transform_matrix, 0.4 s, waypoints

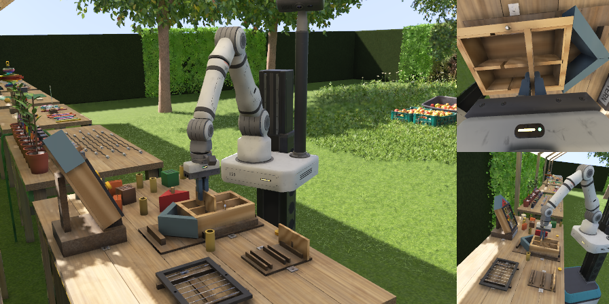R 535 73 103, 0 -1 -100, 90 -44 0, 7. Base. Camera 1599 877 594, -81 -53 -25, -54 84 -2
matrix: 0.444 0.896 -0.004 0.535 0.896 -0.444 -0.010 0.073 -0.011 0.001 -1.000 0.103; gripper: 0.007
base: 0.000 0.000 0.000

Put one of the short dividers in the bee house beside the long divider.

matrix: 0.444 0.896 -0.007 0.534 0.896 -0.444 -0.008 0.073 -0.010 -0.003 -1.000 0.076; gripper: 0.000
base: 0.000 0.000 -0.001
